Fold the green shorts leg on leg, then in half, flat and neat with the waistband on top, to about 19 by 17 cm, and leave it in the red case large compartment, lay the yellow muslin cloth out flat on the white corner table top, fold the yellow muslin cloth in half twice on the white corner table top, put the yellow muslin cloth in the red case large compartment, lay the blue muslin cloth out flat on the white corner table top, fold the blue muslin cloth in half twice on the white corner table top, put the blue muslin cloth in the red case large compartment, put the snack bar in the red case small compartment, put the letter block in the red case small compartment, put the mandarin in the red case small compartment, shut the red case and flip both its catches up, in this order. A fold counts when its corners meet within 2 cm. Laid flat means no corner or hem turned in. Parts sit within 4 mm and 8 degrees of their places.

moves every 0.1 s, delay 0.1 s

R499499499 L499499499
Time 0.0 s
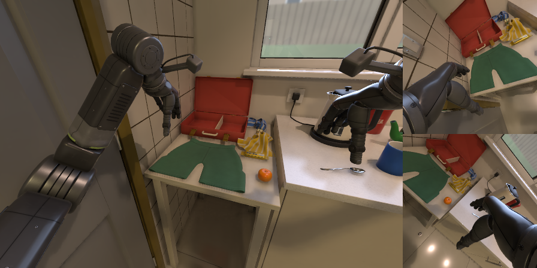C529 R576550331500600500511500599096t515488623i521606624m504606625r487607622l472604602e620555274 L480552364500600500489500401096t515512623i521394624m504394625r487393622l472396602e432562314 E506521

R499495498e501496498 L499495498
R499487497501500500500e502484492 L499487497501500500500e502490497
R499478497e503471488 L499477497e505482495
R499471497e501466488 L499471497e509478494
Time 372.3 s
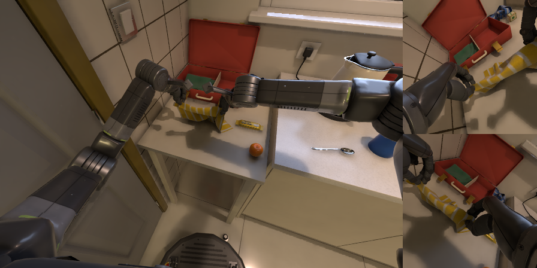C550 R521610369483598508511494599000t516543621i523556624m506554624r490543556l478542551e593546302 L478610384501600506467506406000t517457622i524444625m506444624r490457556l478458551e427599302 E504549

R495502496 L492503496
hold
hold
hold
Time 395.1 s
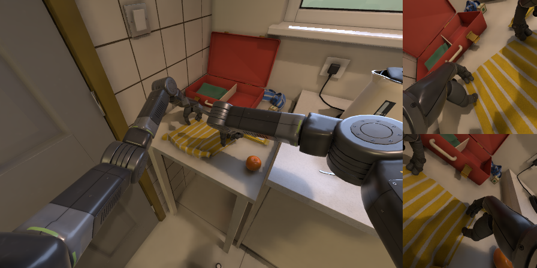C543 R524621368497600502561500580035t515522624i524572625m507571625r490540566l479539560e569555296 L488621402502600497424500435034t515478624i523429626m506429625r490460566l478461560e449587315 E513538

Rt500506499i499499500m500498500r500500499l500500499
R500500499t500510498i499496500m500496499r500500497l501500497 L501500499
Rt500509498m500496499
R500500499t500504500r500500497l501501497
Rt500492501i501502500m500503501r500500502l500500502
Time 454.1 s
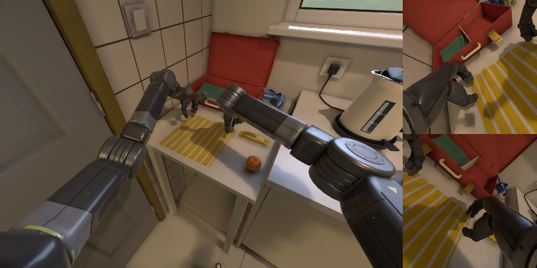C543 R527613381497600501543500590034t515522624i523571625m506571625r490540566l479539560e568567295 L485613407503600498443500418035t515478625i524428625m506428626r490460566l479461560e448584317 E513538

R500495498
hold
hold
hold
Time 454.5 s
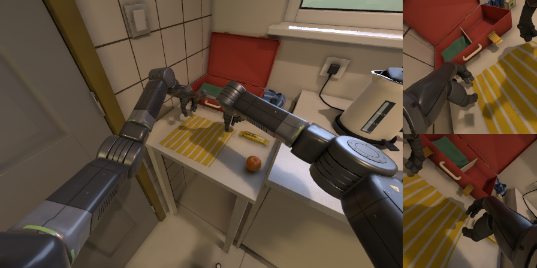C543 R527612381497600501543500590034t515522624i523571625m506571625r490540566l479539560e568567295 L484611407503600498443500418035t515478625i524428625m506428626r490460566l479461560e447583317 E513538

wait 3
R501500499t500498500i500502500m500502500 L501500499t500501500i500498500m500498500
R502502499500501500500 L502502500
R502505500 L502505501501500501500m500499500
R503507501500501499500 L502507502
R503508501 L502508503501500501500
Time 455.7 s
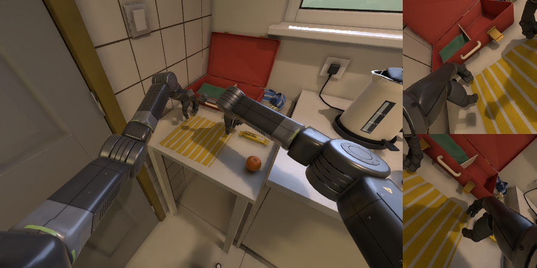C543 R529617382498600501545500589037t515521624i523573625m506573625r490540566l479539560e566569295 L485617409502600499443500418037t515479625i524427625m506427626r490460566l479461560e450582317 E513538

R502504500e498496501 L502503501
hold
hold
R501498499 L500499498
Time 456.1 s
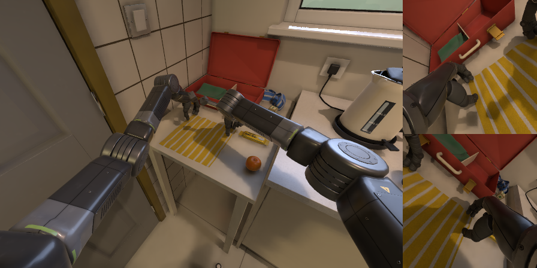C543 R529619382498600501545500589037t515521624i523573625m506573625r490540566l479539560e566568295 L486619410501600499443500418037t515479625i524427625m506427626r490460566l479461560e450582317 E513538

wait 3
R501500498
L500500499
R501501498 L500501499
R501501499 L501501498
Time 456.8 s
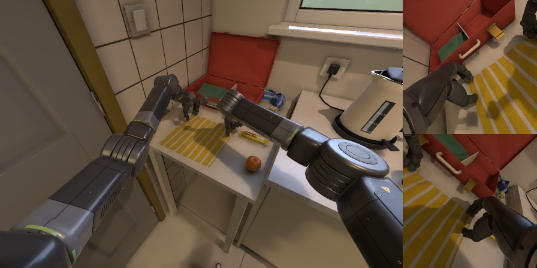C543 R529619382498600501545500589037t515521624i523573625m506573625r490540566l479539560e566569295 L486619410501600499443500418037t515479625i524427625m506427626r490460566l479461560e450582317 E513538

R501502499 L501501498
R501502499 L501502498
R500502498 L501502498
R500502498 L501501498
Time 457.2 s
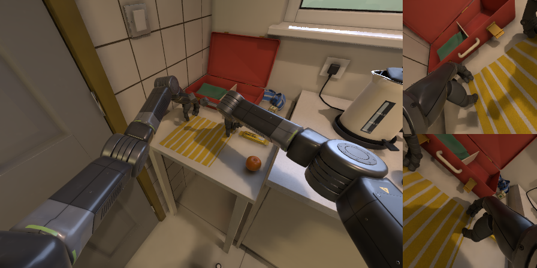C543 R529620382498600501545500589037t515521624i523573625m506573625r490540566l479539560e566569295 L486620410501600499443500418037t515479625i524427625m506427626r490460566l479461560e451582317 E513538

L500501498
R501501499 L500501498
L500502498
R501501499
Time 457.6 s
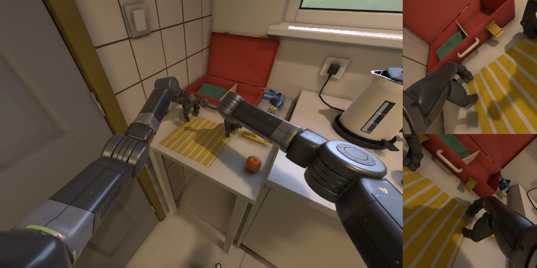C543 R529621382498600501545500589037t515520624i523573625m506573625r490540566l479539560e566570295 L486621410502600500443501418037t515479625i524427625m506427625r490460566l479461560e451583317 E513538

R501499499m500501500 L500499498t500501500
hold
L500499499
Rt501500501
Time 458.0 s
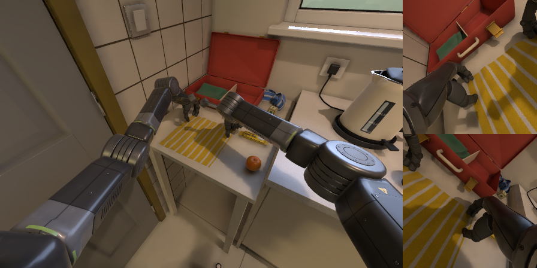C543 R529621383498600501545500589038t515520624i523573625m506573625r490540566l479539560e566570295 L486621410502600499443500418038t515480625i524427625m506427625r490460566l479461560e451582317 E513538

Rm501501501
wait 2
R500501499 L500501498
R500502499m499500500 L500502498
hold
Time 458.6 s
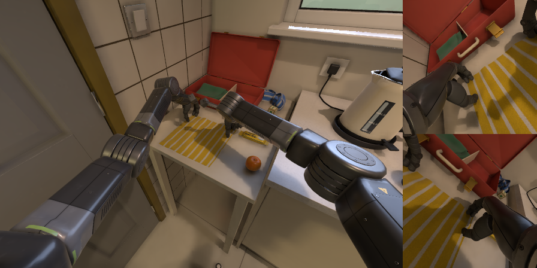C542 R527615382498600501546500589038t515520625i523573625m507573625r490540566l479539560e564564294 L484615409502600500442501418038t515479624i524427625m506427625r490460566l479461560e448577316 E513538

R500503499 L500503498
Rt500500499
R500503498t500501499i500499500m500499500 L500504498t500498500m500501500
Rt500502499i500501500 Lt501492499i500503500m500504499r500499499l500500499
R500503497t501507499i500499500m500497499r500500499l500500499 L500504497t501487497i499506499m500506498r500500497l500500497
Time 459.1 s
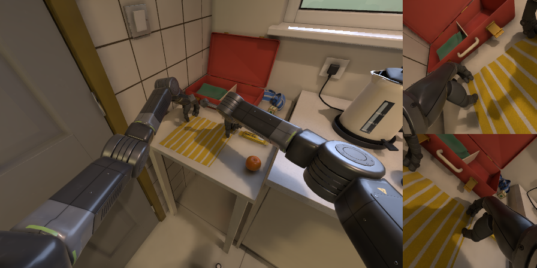C542 R527616382498600501546500589037t515521624i523573625m506573625r490540566l479539560e564564294 L484616409502600500442501418036t515479624i524427625m506428625r490460566l479461560e449577317 E513538

R499503497t501513498i500496500m500494499r500500497l500500498 L499504497t501482496i499508499m500508498l501500497
R499503497t502518496i499493499m500492498l501500497 Lt501486497i499508499m500507499r500500497l501499497
R500503497t501514497i499493499r500500497 L498503497i500507499m500505499r500500497l501499497
R500503496t500509498i499493499m500495499r500500497l501501497 L498503496t500498500m500503500r500500497
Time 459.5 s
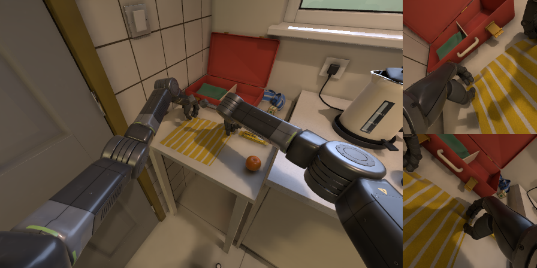C542 R527616381498600502546499589015t516537621i523568624m506565623r490540563l479539557e564564294 L484616409502600500442501418010t516460621i523435624m506437623r490460562l479460555e448578316 E513538

R499503496i500494499r500500497 L498503495t499513503i501498501m500496502r500500502l500500502
R499503496t500504500i500494500m500496500r500500497l500500498 L498504495t499511504i501496502r500500505l500501505
R499503496i500495500r500500497l500500498 Lt499509503i501499502m500498502r500501503l500500502
Rt500504499i500495499m500496499l500500498 L499505496t499503501i500502501m500501501r499500503l500500502
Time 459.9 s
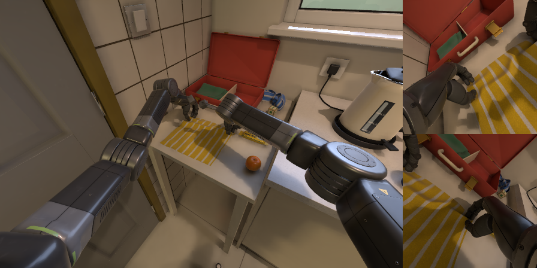C542 R527616380498600502546499589004t516543620i523562624m506561623r490540559l479539554e565565294 L483616408502600500443501418019t515468624i524434625m506434625r491460565l479461558e447580316 E513538

R500504497t500502500m500497500r500501498l500501498 L499505496t500496499i500502499m500502499r499499501
R500503497i500497500 Lt501488497i499505498m500506498r500499498l500500499
R499503496i500499501r499501498l500501499 L499505496t502483495i499508498m500508497l500500497
R499504496t500504499i500496500m500497499r499501499l500501499 L499504496r500500497
